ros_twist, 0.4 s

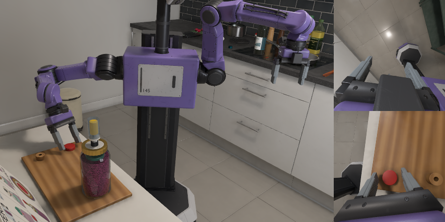R 408 -340 37, 30 40 -87, 80 -60 0, 64. L 343 475 314, 0 0 -100, 0 -100 0, 94. Base. Camera 1463 -9 687, -91 3 -42, 1 100 6

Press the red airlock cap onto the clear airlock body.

right_twist: {linear: {x: 0.000, y: 0.001, z: -0.002}, angular: {x: 0.00, y: 0.00, z: 0.00}}
right_gripper: {position: 0.024}
left_twist: {linear: {x: 0.000, y: 0.000, z: 0.000}, angular: {x: 0.00, y: 0.00, z: 0.00}}
left_gripper: {position: 0.094}
cmd_vel: {linear: {x: 0.000, y: 0.000}, angular: {z: 0.000}}
